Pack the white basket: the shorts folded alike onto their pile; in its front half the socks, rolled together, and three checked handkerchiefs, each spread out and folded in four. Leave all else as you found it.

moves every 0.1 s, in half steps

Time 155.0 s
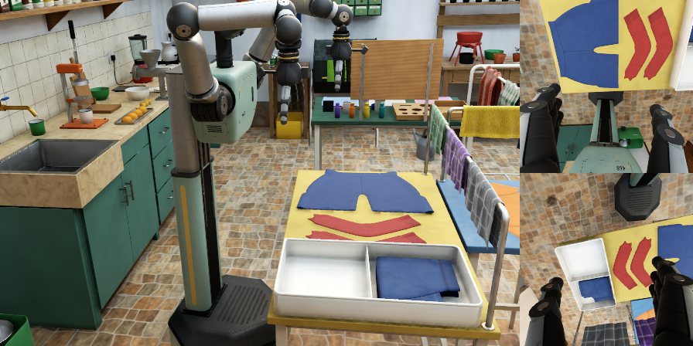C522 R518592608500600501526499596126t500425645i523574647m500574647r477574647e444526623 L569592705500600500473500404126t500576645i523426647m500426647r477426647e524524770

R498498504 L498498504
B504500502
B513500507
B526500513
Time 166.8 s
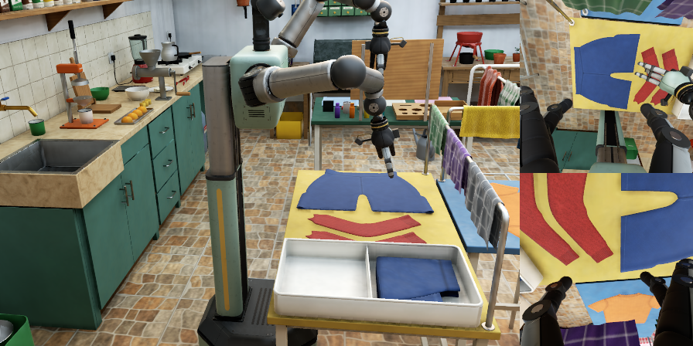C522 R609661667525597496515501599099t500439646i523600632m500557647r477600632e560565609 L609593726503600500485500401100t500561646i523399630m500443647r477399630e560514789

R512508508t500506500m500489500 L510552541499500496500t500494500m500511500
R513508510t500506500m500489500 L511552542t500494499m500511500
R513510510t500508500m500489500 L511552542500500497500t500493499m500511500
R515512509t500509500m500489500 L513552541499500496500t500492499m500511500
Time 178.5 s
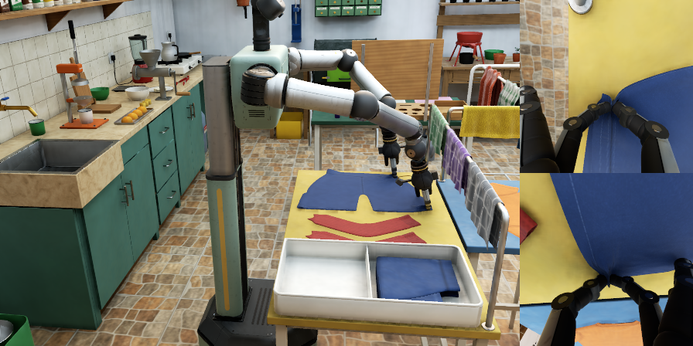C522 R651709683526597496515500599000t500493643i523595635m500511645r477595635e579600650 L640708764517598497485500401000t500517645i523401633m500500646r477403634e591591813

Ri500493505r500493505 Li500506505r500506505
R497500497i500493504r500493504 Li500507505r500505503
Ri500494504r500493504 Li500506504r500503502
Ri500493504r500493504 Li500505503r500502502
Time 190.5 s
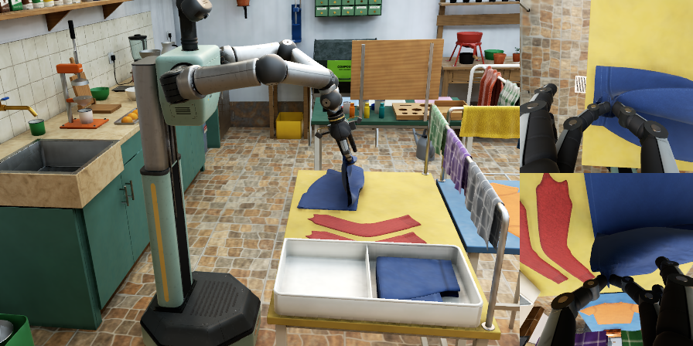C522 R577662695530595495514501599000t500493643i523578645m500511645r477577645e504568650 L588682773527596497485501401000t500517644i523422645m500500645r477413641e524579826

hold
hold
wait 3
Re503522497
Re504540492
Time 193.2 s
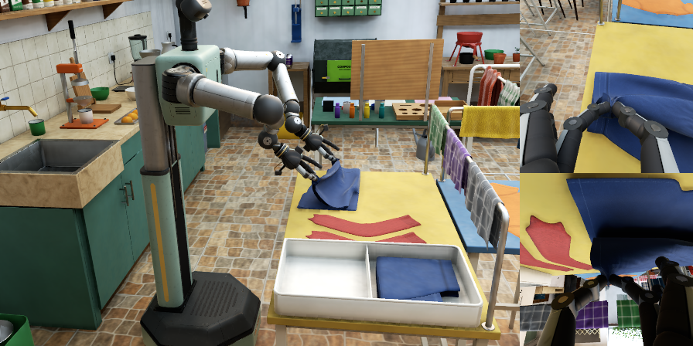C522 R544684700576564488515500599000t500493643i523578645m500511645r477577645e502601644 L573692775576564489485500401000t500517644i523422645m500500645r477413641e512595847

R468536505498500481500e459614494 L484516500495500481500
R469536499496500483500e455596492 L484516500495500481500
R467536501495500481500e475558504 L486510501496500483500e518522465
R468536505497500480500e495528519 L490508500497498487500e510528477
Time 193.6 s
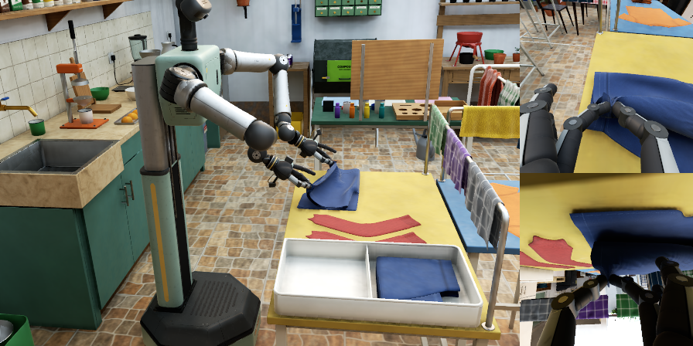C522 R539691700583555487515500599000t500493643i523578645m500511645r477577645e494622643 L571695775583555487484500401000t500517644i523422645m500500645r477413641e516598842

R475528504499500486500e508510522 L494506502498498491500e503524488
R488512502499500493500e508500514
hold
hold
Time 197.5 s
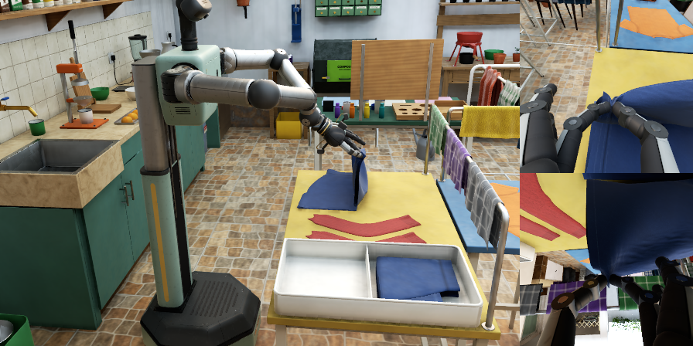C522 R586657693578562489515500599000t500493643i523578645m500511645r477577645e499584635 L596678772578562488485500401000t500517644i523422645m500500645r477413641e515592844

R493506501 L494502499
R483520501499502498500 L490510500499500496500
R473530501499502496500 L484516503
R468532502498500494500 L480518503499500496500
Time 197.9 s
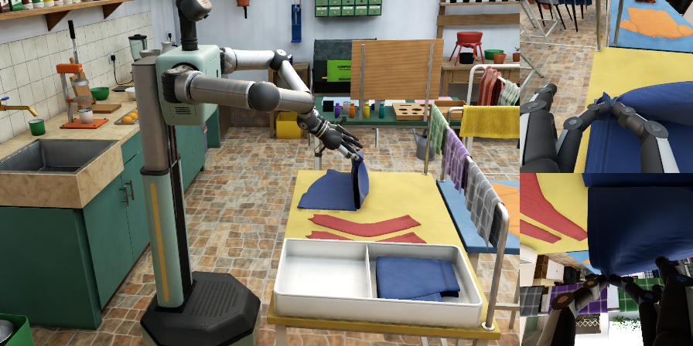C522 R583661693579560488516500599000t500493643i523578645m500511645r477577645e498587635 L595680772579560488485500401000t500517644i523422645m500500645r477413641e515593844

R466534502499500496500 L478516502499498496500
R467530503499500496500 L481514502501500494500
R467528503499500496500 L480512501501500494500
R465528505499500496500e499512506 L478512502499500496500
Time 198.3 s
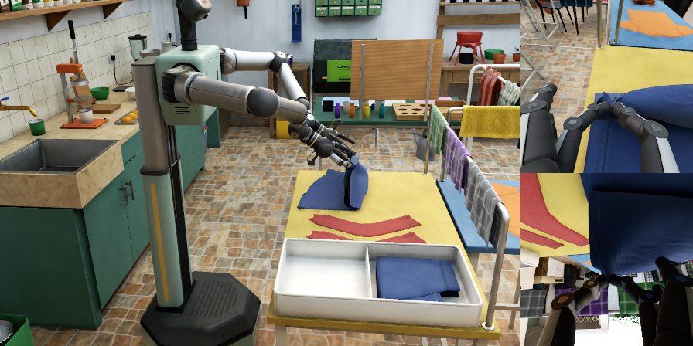C522 R576669694581558487515500599000t500493643i523578645m500511645r477577645e498591634 L591684772581557488485500401000t500517644i523422645m500500645r477413641e514595845

R464528506499500496500 L477510503499500496500
R464524506499500496500 L478508505499500496500
R462524507500500497500 L477510503499500496500
R461526506500500497500 L478510502499500496500
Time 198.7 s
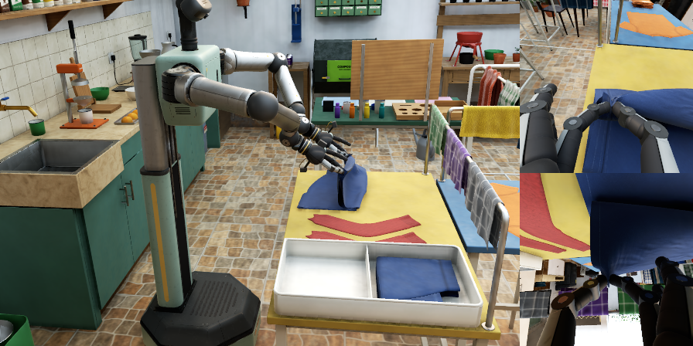C522 R568675695582555487515500599000t500493643i523578645m500511645r477577645e497595634 L586687773583555488485500401000t500517644i523422645m500500645r477413641e513596845

R463526504499500496500 L478510502499500496500
R464526503499500496500 L478510502499500496500
R464526506499500496500 L478510502
R464526506499500496500 L481510502500500497500
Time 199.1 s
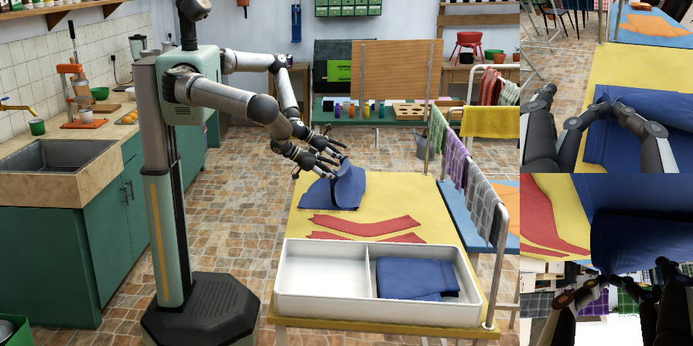C522 R561681696584553487515501599000t500493643i523578645m500511645r477577645e498597636 L582689774584553487485500401000t500517644i523422645m500500645r477413641e514597845

R464526506499500496500 L481512502500500497500
R463524504501500494500 L481512502
R463524504 L481512502499500498500
R464526506499500496500 L480514503500500497500
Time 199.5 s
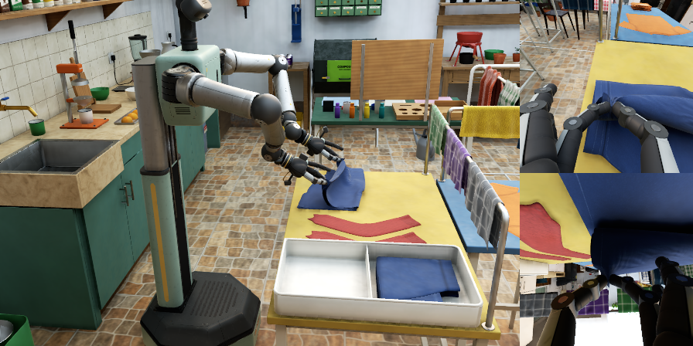C522 R553687697586550487515500599000t500493643i523578645m500511645r477577645e500598640 L578692774585552487485500401000t500517644i523422645m500500645r477413641e514599843

R464528506499500496500 L481512502500500497500
R465526505499500496500 L483512501
R463526504499500496500 L483512501500500497500
R463526504499500496500 L484512503
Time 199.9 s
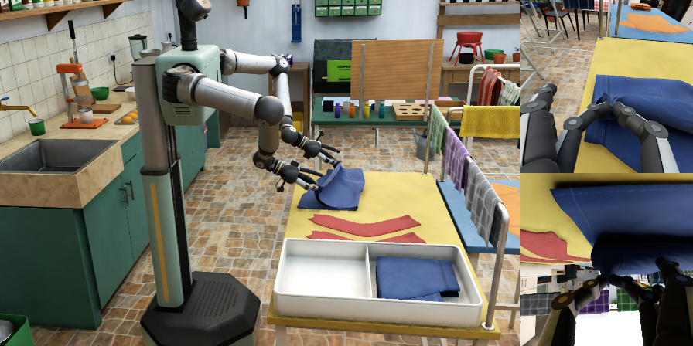C522 R545693699587547487515500599000t500493643i523578645m500511645r477577645e502601646 L575695775585550487485500401000t500517644i523422645m500500645r477413641e515601841

R470520504 L486510501499500498500
R486508501
R494502499
L497498500
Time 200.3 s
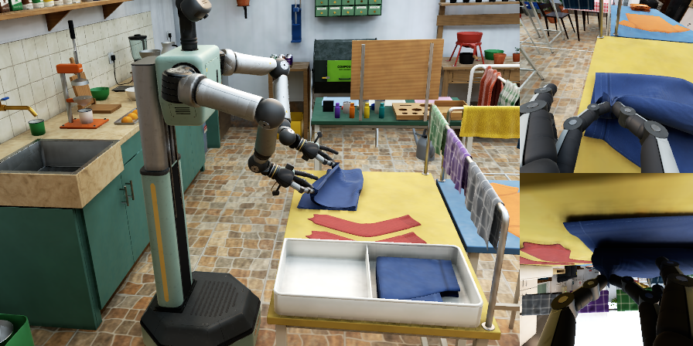C522 R542696699588546486515500599000t500493643i523578645m500511645r477577645e503604648 L573697775586550487485500401000t500517644i523422645m500500645r477413641e516602840

hold
Lm500540464
Rt500519488i500505498m500465477r500505498 Lt500475486i500496498m500532474r500496497
Rt500500497i500513493m500489493r500513493 Lt500493496i500486492m500505493
Rt500482502i500521487m500512501r500519489 Lt500509500i500483490m500478501r500489492
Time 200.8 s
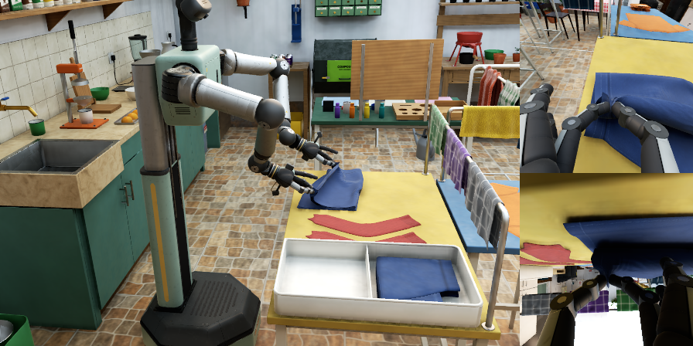C522 R542696699588546486515500599001t500491642i523585641m500510644r477585641e503604648 L573697775586550487485500401000t500516644i523414641m500498644r477412641e516602840

Rt500478502m500518502 Lt500514501i500480486m500472502
Rt500477503i500512491m500522503r500513491 Lt500516502i500487490m500470502
Rt500487501i500507494m500512501r500508493 Lt500510501i500492493m500484501
Rt500495500m500504500 Lt500504500i500496497m500495500r500496496
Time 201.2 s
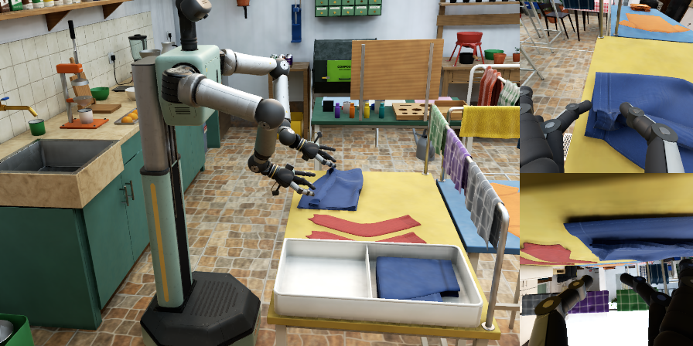C522 R541696699588546486515500599041t500470645i523601630m500529647r477600631e503604648 L573697775586550487485500401042t500530645i523399630m500470646r477402633e516602840

Lm500501500r500496496
Rt500501500m500499500 Lm500502500
Lr500493494
Rr500501500
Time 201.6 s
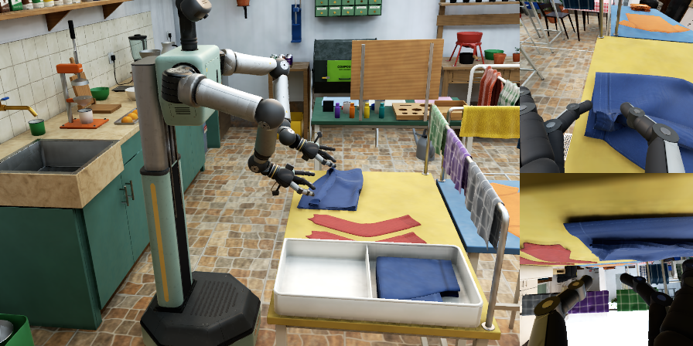C522 R542696699588546486515500599040t500470645i523602629m500528647r477602629e503604648 L573697775586550487485500401041t500530645i523397629m500472646r477400632e516602840

Lr500496496
hold
Lr500499499
Lr500496496
Lr500496496
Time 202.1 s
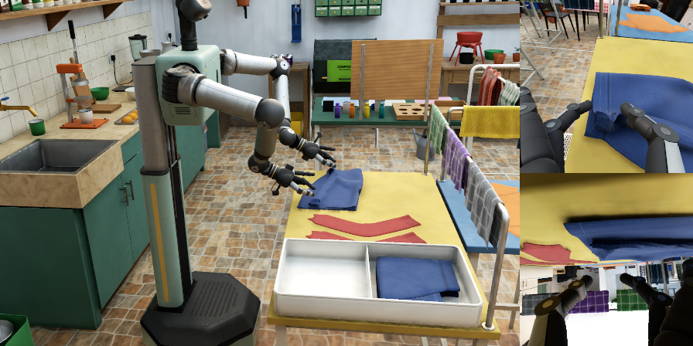C522 R542696699588546486515500599040t500470645i523602629m500528647r477603629e503604648 L573697775586550487485500401040t500530645i523397629m500472646r477400632e516602840

hold
Lr500497497
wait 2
R483490501502500506500 L486490501502500509500
R468480502503500513500 L475480504503500516500
R463474502503500516500 L472474507502500519500
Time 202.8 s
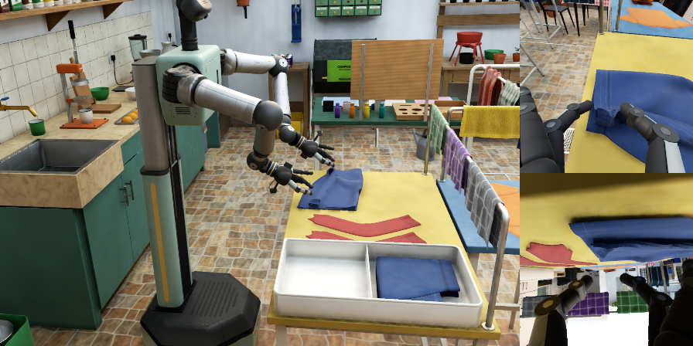C522 R539695700586549487515500599040t500470645i523602629m500528647r477603629e500605642 L572696775583554488485500401040t500530645i523397629m500472646r477400631e514600844

R466472502503500516500 L474472506503502520500r500496496
R473472501504500517500 L478472508504502517500
R477470500504500517500 L479474509503500516500
R480470498503500516500 L481476508503500513500
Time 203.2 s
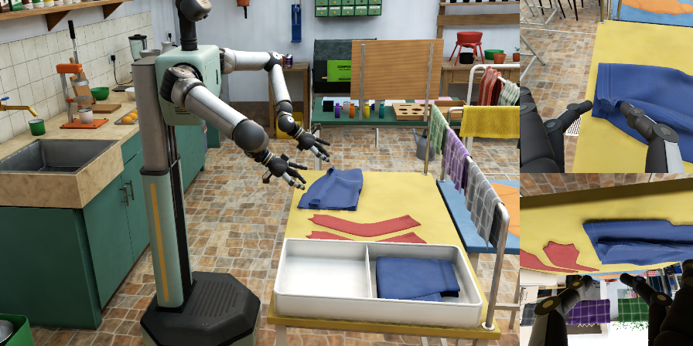C522 R532688700577562488516500599040t500471645i523602629m500528647r477603629e483618626 L566690778575566488485500401040t500530645i523397629m500472646r477400631e507595854

R483472498503500513500 L483478508503500513500
R488472497504498512500 L486480508502500512500
R489470496503498510500e398582500 L488482510503500510500
R489470496500500510500e403582519 L489482509503500510500
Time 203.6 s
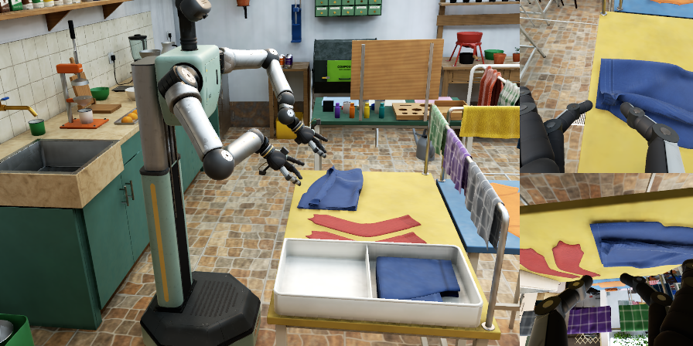C522 R529683699570570490515499599040t500471645i523602629m500528647r477603629e458639621 L563685780569572489485500401040t500530645i523397629m500472646r477400631e505593857

R491470495502500512500e409582540 L488480507502500512500
R491464492503500513500e407586567 L489476512502500512500
R490462488501500514500 L490472513503500513500
R492476491500500510500 L492482509
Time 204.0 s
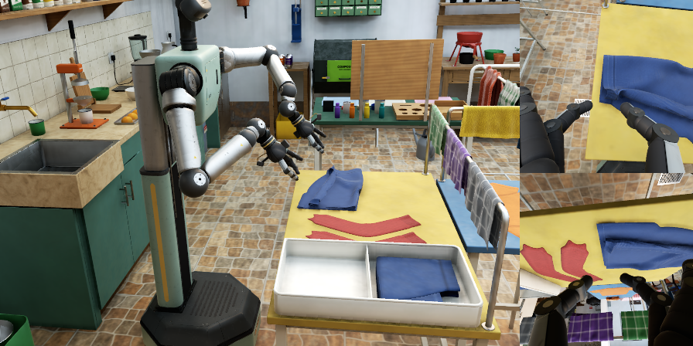C522 R527676697562578491515500599040t500471645i523602629m500528647r477603629e436659636 L561680782562578490484500401040t500530645i523397629m500472646r477400631e504588858

R497490497
L499500498
hold
hold
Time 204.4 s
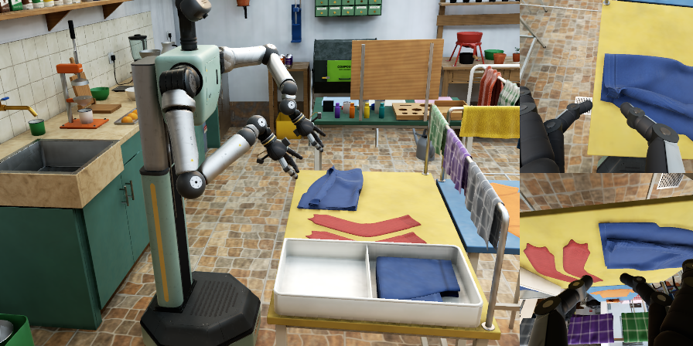C522 R527675696561579491515500599040t500471645i523602629m500528647r477603629e435660638 L560680782561579491484500401040t500530645i523397629m500472646r477400631e504588858

R497498500
B503500500
B513501500
B527502500
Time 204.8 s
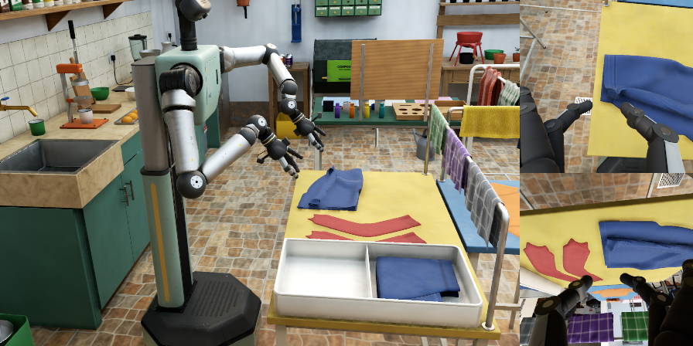C522 R528674696561578491515500599040t500471645i523602629m500528647r477603629e437660638 L561679782561578491484500401040t500530645i523397629m500472646r477400631e506588857

B539503501
B545503501
B545503501
B539503500
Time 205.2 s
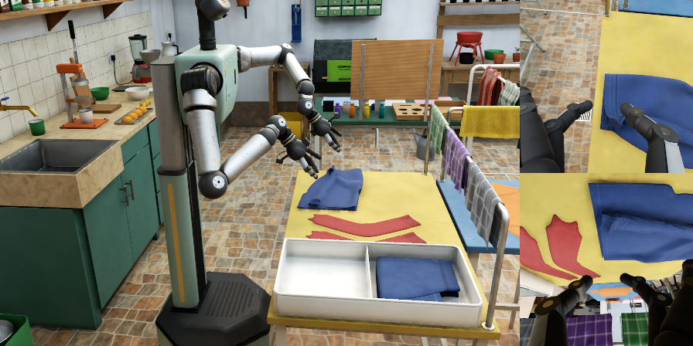C522 R548675695561579491515500599040t500471645i523602629m500528647r477603629e456660637 L582681781561579491485500401040t500530645i523397629m500472646r477400631e525588856

B529502500
B516501500
hold
hold
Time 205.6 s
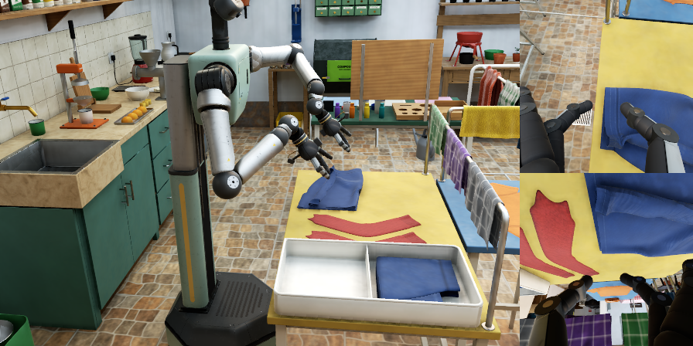C522 R556675694561579491515500599040t500471645i523602629m500528647r477603629e464660635 L589680780561579491485500401040t500530645i523397629m500472646r477400631e533588856

hold
hold
hold
hold
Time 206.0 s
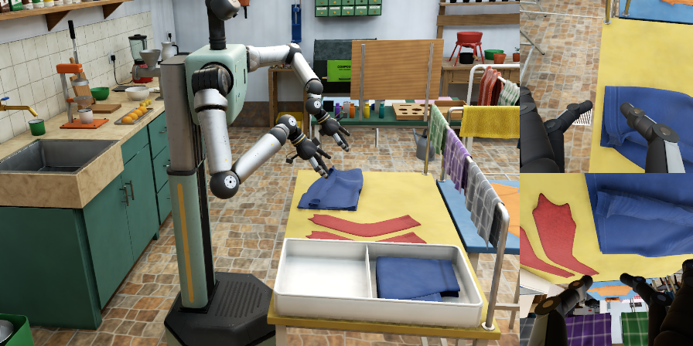C522 R555675694561579491515500599040t500471645i523602629m500528647r477603629e464660636 L589680780561579491485500401040t500530645i523397629m500472646r477400631e532588856

hold
hold
hold
hold
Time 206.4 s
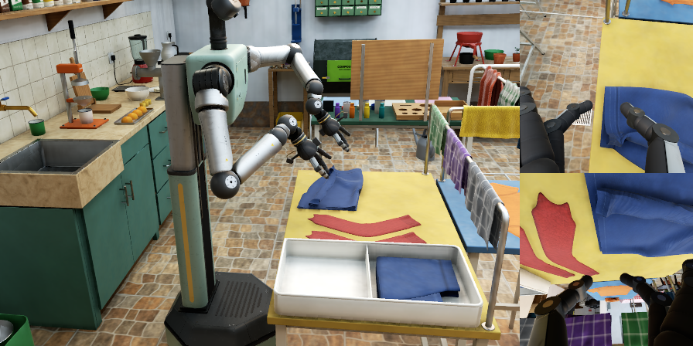C522 R555675694561579491515500599040t500471645i523602629m500528647r477603629e464660636 L589680780561579491485500401040t500530645i523397629m500472646r477400631e533588856

Re508494494
Re521482475
Re531474465
Re535470467
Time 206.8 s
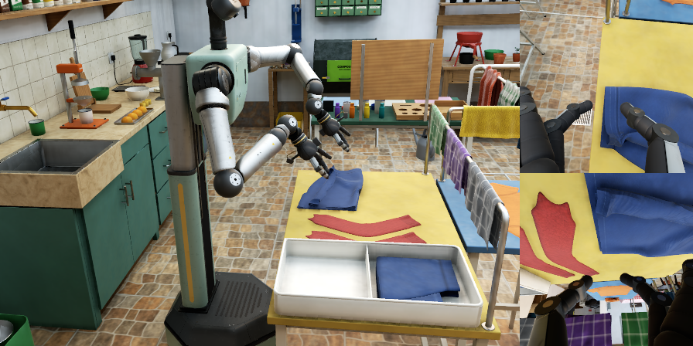C522 R556675694561579491515500599040t500471645i523602629m500528647r477603629e468656631 L589680780561579491485500401040t500530645i523397629m500472646r477400631e533588856

Re537470470
Re540470476
Re542470479
Re545468482
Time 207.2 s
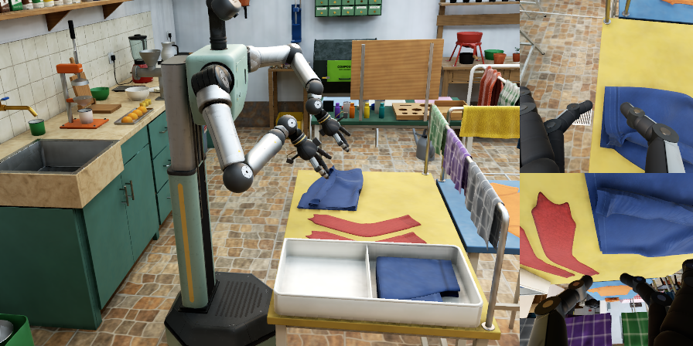C522 R555675694561579491515500599040t500471645i523602629m500528647r477603629e477649624 L589680780561579491485500401040t500530645i523397629m500472646r477400631e533588856

Re544468488
Re547468491
Re549468494
Re549466497
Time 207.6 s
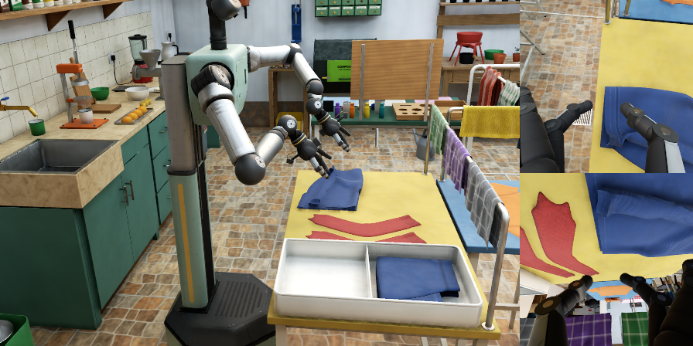C522 R555675694561579491515500599040t500471645i523602629m500528647r477603629e488641621 L589680780561579491485500401040t500530645i523397629m500472646r477400631e533588856

Re550464501
Re552464504
Re555464507
Re556460512
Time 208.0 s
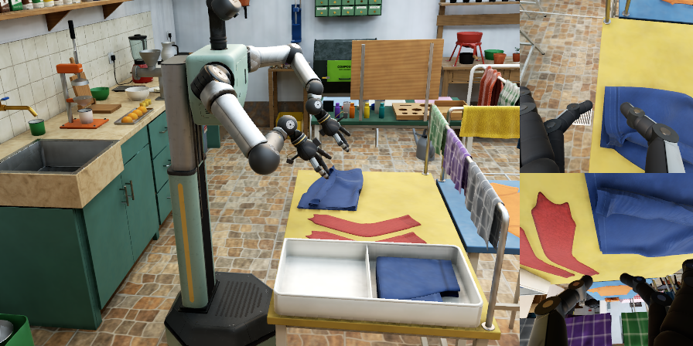C522 R555675694561579491515500599040t500471645i523602629m500528647r477603629e499632621 L589680780561579491485500401040t500530645i523397629m500472646r477400631e533588856

Re557458516
Re555456520
R497498500e539468517
Re518486509
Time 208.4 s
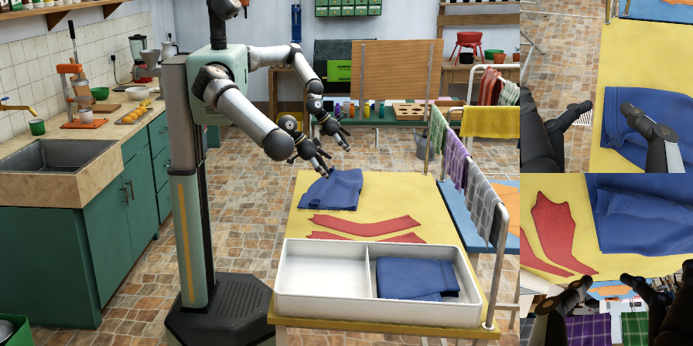C522 R556675694561578491515500599040t500471645i523602629m500528647r477603629e510623624 L589680780561579491485500401040t500530645i523397629m500472646r477400631e533588856

hold
hold
Lt500493500i500499499m500484500r500495495
Lm500480501
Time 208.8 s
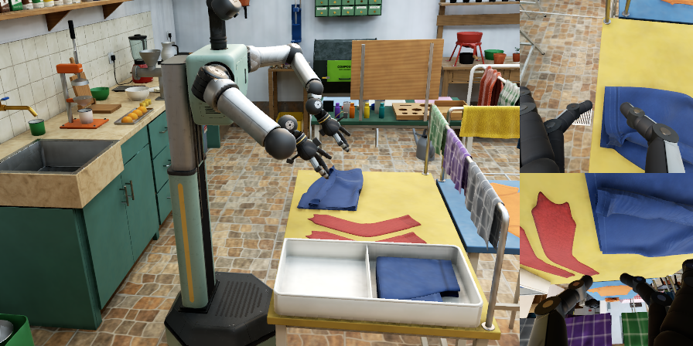C522 R555675694561579491515500599040t500471645i523602629m500528647r477603629e511622625 L589680780561579491485500401042t500529645i523397629m500470647r477400631e533588856

Lm500480500
Lm500480499r500496496
R497498500 Lm500480497
Lm500480496
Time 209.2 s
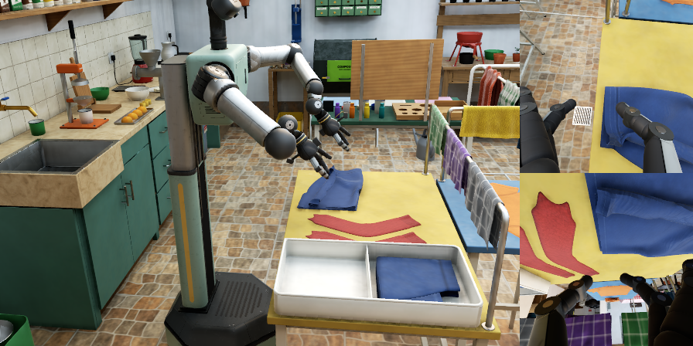C522 R556675694561579491515500599040t500471645i523602629m500528647r477603629e511622625 L589680780561579491485500401062t500523645i523397629m500444646r477398630e533588856

Lm500480495
Lm500482494
Lm500486495
Lm500489496
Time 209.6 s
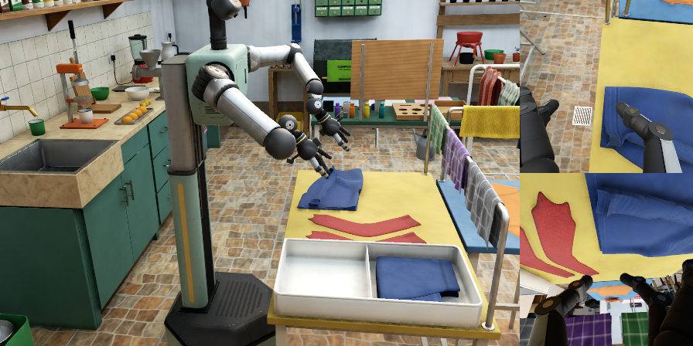C522 R556675694561579491515500599040t500471645i523602629m500528647r477603629e510622625 L589680780561579491485500401084t500523645i523397629m500422640r477398630e533588856

Lm500492497
Lm500494498
Rt500507500i500501499m500511500r500501499 Lm500494498
Rm500520501 Lm500495498
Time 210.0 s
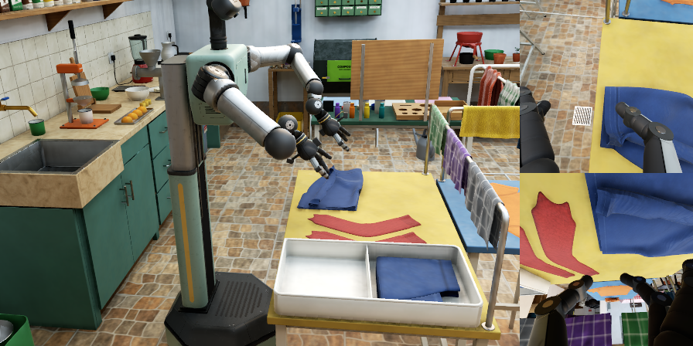C522 R556675694561579491515500599040t500471645i523602629m500529647r477603629e510622625 L589680780561579491485500401092t500523644i523397629m500413637r477398630e533588856

Rm500520501 Lm500495498
Rm500520499 Lm500495498
Rt500501500m500520498 Lm500495498
Rm500520496 Lm500495497
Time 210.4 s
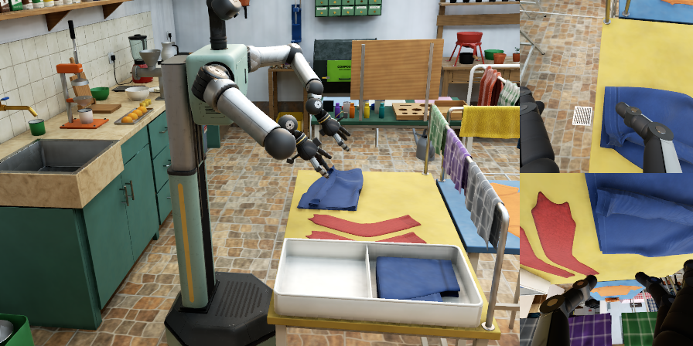C522 R556675694561579491515500599060t500477645i523603628m500554647r477604628e510622625 L589680780561579491485500401099t500523644i523397629m500406635r477398630e533588856

Rm500520495 Lm500494497
Rm500520493 Lm500494496
Rm500516494 Lm500495496
Rm500512496 Lm500496496
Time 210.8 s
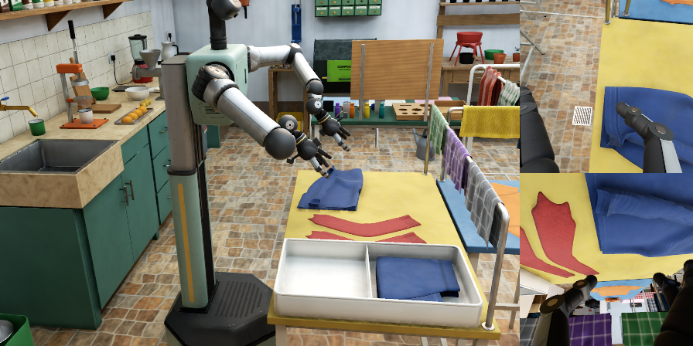C522 R556675694561579491515500599083t500477645i523603628m500578641r477604628e510622625 L589680780561579491485500401106t500523645i523397629m500400631r477398630e533588856

Rm500508497 Lm500497497
Rm500506498 Lt500499500
Rm500506498
Rm500506498 L497498500500498500500
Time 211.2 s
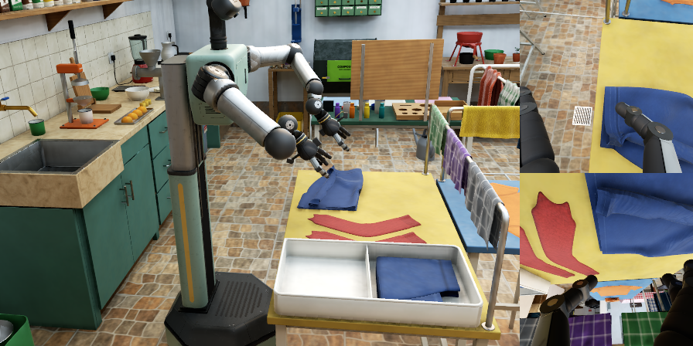C522 R556675694561579491515500599091t500478645i523603628m500586638r477604628e510622625 L589680780561579491485500401108t500523644i523397629m500397628r477398630e533588856

R498498504497490505500m500506498 L495498494497488505500t500499500
R499498506492478509500m500506497 L492498491492478512500
R498502504489474512500m500506497 L492500491490474513500
R497504503489474512500m500506496e459558510 L491500489490472513500
